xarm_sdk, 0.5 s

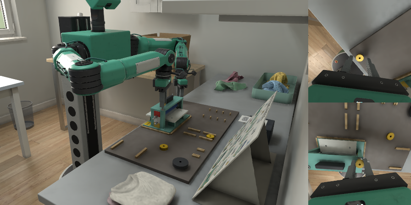R 507 -98 150, 0 0 -100, 25 -97 0, 25. L 413 289 46, -1 -1 -100, 70 -71 0, 42. Base. Camera 998 -1008 546, -48 80 -36, 86 51 1
right.set_servo_cartesian([506.6, -98.4, 150.0, 180.0, 0.0, 14.4])
right.set_gripper_position(191)
left.set_servo_cartesian([412.5, 288.7, 45.9, 180.0, 0.5, 44.7])
left.set_gripper_position(326)
base.move(0.0, 0.0, 0.0)

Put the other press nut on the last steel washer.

right.set_servo_cartesian([506.6, -98.8, 137.0, 180.0, -0.1, 14.4])
right.set_gripper_position(0)
left.set_servo_cartesian([412.5, 288.7, 45.9, 180.0, 0.4, 44.7])
base.move(0.0, 0.1, 0.0)
